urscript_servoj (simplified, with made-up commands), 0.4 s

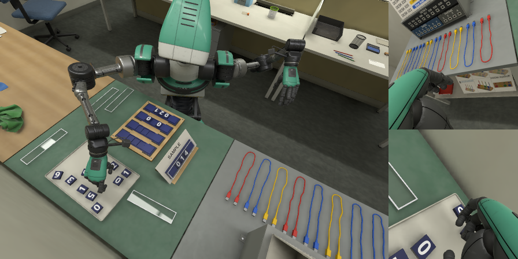R joints 128 55 -104 88 77 -63 43, 688 -288 58, -3 2 -100, 99 -9 -3, 25, tips 17 19 106, 16 75 107, 6 43 74, -10 41 66, -21 39 59. L joints 131 123 -57 125 108 -100 6, 300 459 216, 0 0 -100, -100 0 0, 96, tips 15 12 123, 21 -106 124, 4 -106 125, -13 -107 122, -28 -104 102. Torso joints 86. Base. Camera 973 -14 821, -59 8 -81, 1 100 9
right: servoj([2.2396, 0.9647, -1.8126, 1.5396, 1.3491, -1.0999, 0.7478])
right: rq_move(188)
right: set_thumb([0.017, 0.019, 0.106])
right: set_index([0.016, 0.075, 0.107])
right: set_middle([0.006, 0.043, 0.074])
right: set_ring([-0.010, 0.041, 0.066])
right: set_little([-0.021, 0.039, 0.059])
left: servoj([2.2901, 2.1449, -0.9983, 2.1759, 1.8915, -1.7375, 0.1046])
left: rq_move(0)
left: set_thumb([0.015, 0.012, 0.123])
left: set_index([0.021, -0.106, 0.124])
left: set_middle([0.004, -0.106, 0.125])
left: set_ring([-0.013, -0.107, 0.122])
left: set_little([-0.028, -0.104, 0.102])
set_torso([0.086])
set_base([0.000, 0.000, 0.0000])

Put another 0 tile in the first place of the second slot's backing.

right: servoj([2.1431, 0.6273, -1.8561, 1.0355, 1.2500, -1.1528, 1.0610])
right: set_index([0.017, 0.075, 0.108])
right: set_ring([-0.010, 0.041, 0.065])
left: servoj([2.2903, 2.1480, -1.0017, 2.1785, 1.8915, -1.7354, 0.1036])
set_torso([0.087])
set_base([0.000, 0.000, 0.0002])
